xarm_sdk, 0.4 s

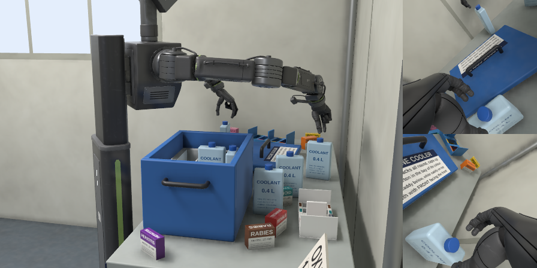R 655 -254 197, 7 -26 -96, 74 66 -12, 54, tips 13 6 105, 20 72 106, 5 73 106, -8 34 55, -18 32 50. L 463 192 197, -10 7 -99, -80 58 12, 54, tips 12 -6 105, 20 -73 106, 5 -73 106, -9 -34 55, -18 -33 50. Base. Camera -433 -1623 580, 38 90 -23, 92 -39 0
right.set_servo_cartesian([654.8, -254.2, 196.9, -172.6, 13.8, 133.6])
right.set_gripper_position(568)
right.move_thumb(12.8, 6.1, 104.7)
right.move_index(19.7, 72.3, 105.6)
right.move_middle(5.0, 72.7, 105.8)
right.move_ring(-8.5, 33.9, 55.2)
right.move_little(-18.0, 32.4, 50.3)
left.set_servo_cartesian([462.8, 191.8, 197.3, 173.0, 0.1, -126.1])
left.set_gripper_position(574)
left.move_thumb(12.2, -5.9, 104.8)
left.move_index(20.2, -72.9, 105.7)
left.move_middle(5.4, -73.0, 105.8)
left.move_ring(-8.5, -33.8, 55.4)
left.move_little(-18.2, -33.0, 49.9)
base.move(0.0, 0.0, 0.0)

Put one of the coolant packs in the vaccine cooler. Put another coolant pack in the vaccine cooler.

right.set_servo_cartesian([654.4, -254.7, 140.6, -172.7, 14.0, 133.6])
right.set_gripper_position(478)
right.move_thumb(12.8, 10.1, 104.7)
right.move_index(19.7, 68.3, 105.6)
right.move_middle(5.0, 67.7, 105.8)
right.move_little(-17.8, 32.4, 50.4)
left.set_servo_cartesian([462.4, 191.3, 141.8, 172.9, 0.1, -127.1])
left.set_gripper_position(502)
left.move_thumb(12.2, -8.9, 104.8)
left.move_index(20.3, -69.9, 105.7)
left.move_middle(5.4, -68.0, 105.8)
left.move_little(-18.0, -33.0, 50.0)
base.move(0.0, 0.1, 0.0)
